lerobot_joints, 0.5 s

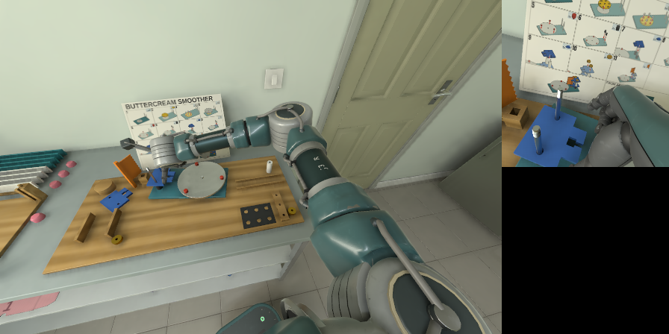R joints 91 24 -102 92 48 -67 116, 653 23 89, 17 34 -92, 89 -47 -1, 63, tips 15 -6 124, 15 100 125, 6 44 74, -10 40 66, -21 39 60. Torso joints 709. Base. Head -29 46. Camera 125 -41 552, 61 -33 -72, -48 -88 0
{"j1.pos": 90.9, "j2.pos": 24.4, "j3.pos": -102.0, "j4.pos": 92.0, "j5.pos": 47.5, "j6.pos": -66.8, "j7.pos": 116.3, "grip.pos": 65, "thumb_x.pos": 14.9, "thumb_y.pos": -5.9, "thumb_z.pos": 124.4, "index_x.pos": 14.5, "index_y.pos": 99.6, "index_z.pos": 125.5, "middle_x.pos": 6.1, "middle_y.pos": 43.8, "middle_z.pos": 73.7, "ring_x.pos": -10.0, "ring_y.pos": 40.0, "ring_z.pos": 66.0, "little_x.pos": -21.3, "little_y.pos": 39.2, "little_z.pos": 59.7, "t1.pos": 709.4, "forward.pos": 0.0, "left.pos": 0.0, "turn_left.pos": 0.0, "pan.pos": -28.7, "tilt.pos": 45.9}

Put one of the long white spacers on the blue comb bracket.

{"j1.pos": 90.6, "j2.pos": 36.0, "j3.pos": -101.7, "j4.pos": 101.9, "j5.pos": 45.3, "j6.pos": -66.3, "j7.pos": 115.9, "grip.pos": 40, "thumb_x.pos": 15.7, "thumb_y.pos": 11.8, "thumb_z.pos": 111.8, "index_x.pos": 15.1, "index_y.pos": 83.1, "index_z.pos": 113.8, "middle_x.pos": 6.1, "middle_y.pos": 43.9, "middle_z.pos": 73.8, "ring_x.pos": -10.1, "ring_y.pos": 39.9, "ring_z.pos": 66.1, "little_x.pos": -20.9, "little_y.pos": 39.3, "little_z.pos": 59.9, "t1.pos": 709.4, "forward.pos": -0.1, "left.pos": 0.2, "turn_left.pos": 0.0, "pan.pos": -28.6, "tilt.pos": 45.9}
